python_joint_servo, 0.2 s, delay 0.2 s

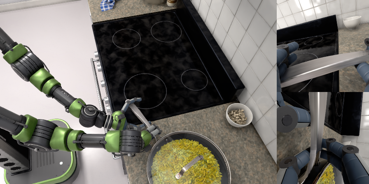R joints 23 30 78 18 -96 -48, 738 -361 983, 75 44 -48, 44 20 87, 0, tips 0 -9 146, 12 -5 142, -12 -5 142. L joints -51 40 43 -71 -25 153, 698 -265 1000, 97 22 -7, 18 -92 -34, 95, tips 0 58 145, 12 -53 147, -12 -56 146. Torso joints 650. Camera 549 -731 1901, 15 53 -84, 97 -26 1
right.servo_j([0.405, 0.530, 1.356, 0.314, -1.676, -0.839])
right.gripper.move(0.000)
right.move_thumb(0.000, -0.009, 0.146)
right.move_index(0.012, -0.005, 0.142)
right.move_middle(-0.012, -0.005, 0.142)
left.servo_j([-0.884, 0.691, 0.742, -1.233, -0.436, 2.665])
left.gripper.move(0.095)
left.move_thumb(0.000, 0.058, 0.145)
left.move_index(0.012, -0.053, 0.147)
left.move_middle(-0.012, -0.056, 0.146)
torso.move(0.650)

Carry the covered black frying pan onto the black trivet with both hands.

right.servo_j([0.403, 0.527, 1.334, 0.302, -1.663, -0.845])
right.gripper.move(0.001)
right.move_thumb(0.000, 0.019, 0.130)
right.move_index(0.012, -0.013, 0.137)
right.move_middle(-0.012, -0.013, 0.136)
left.servo_j([-0.879, 0.663, 0.777, -1.272, -0.435, 2.659])
left.gripper.move(0.077)
left.move_thumb(0.000, 0.052, 0.146)
left.move_middle(-0.012, -0.053, 0.147)
